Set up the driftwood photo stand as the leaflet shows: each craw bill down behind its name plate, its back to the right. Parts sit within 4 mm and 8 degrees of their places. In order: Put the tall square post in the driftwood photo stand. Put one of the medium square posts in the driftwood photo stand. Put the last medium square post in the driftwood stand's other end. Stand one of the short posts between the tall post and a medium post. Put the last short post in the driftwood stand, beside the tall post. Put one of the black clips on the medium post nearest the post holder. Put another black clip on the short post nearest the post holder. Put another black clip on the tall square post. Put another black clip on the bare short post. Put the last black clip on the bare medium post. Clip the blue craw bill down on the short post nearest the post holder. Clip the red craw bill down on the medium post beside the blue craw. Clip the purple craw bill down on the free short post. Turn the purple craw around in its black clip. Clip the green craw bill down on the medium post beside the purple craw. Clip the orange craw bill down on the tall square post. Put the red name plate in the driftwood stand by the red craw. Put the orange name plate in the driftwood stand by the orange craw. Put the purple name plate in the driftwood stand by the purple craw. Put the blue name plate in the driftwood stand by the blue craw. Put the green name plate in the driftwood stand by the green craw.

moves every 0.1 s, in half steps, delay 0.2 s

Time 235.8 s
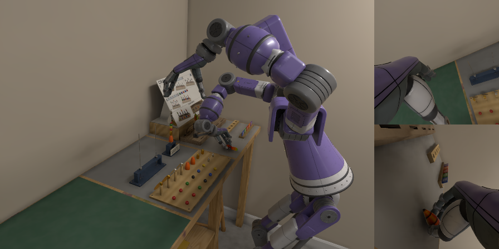C523 R559673590558580485545483588017t515530624i524563625m506562625r490540562e557591615 L498564464500600500598500478096t515512623i521394624m504394625r487393622e574544412

R496440516479472524500
R493432527473466530500r500501497
R487428540471460533500
R485434549473460532500
R482440552473460532500r500501499
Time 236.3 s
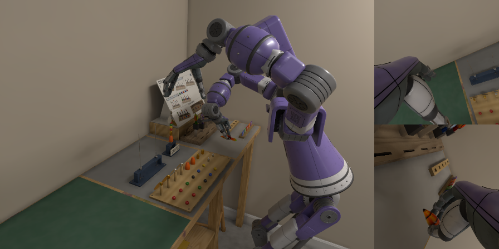C523 R557657596544588483521508597017t515530624i524563625m506562625r490541557e574576628 L498564464500600500598500478096t515512623i521394624m504394625r487393622e574544412

R482446555473458532500
R480450561471458533500
R479452563470460532500r500501499e633560535
R477454567471460533500e622568521
R476458570471458533500
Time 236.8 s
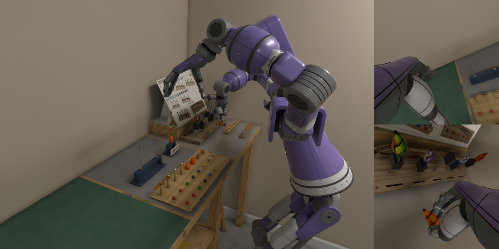C523 R551642610524593471479534592017t515530624i524563625m506562625r490542556e608581641 L498564464500600500598500478096t515512623i521394624m504394625r487393622e574544412

R477464567473458532500
R476464570473460532500
R474466574471460533500
R472468575471458533500
R472472575472458535500
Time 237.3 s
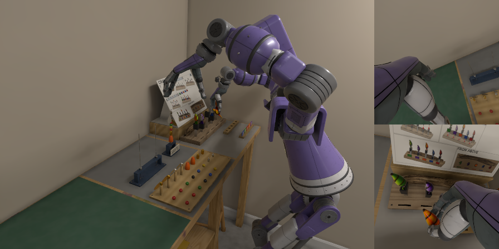C523 R544632628511588454438542566017t515530624i524563625m506562625r490543555e629593641 L498564464500600500598500478096t515512623i521394624m504394625r487393622e574544412

R472478575472458535500
R472484575471460533500
R471490573473460532500
R474498566476464530500
R480510552482472525500
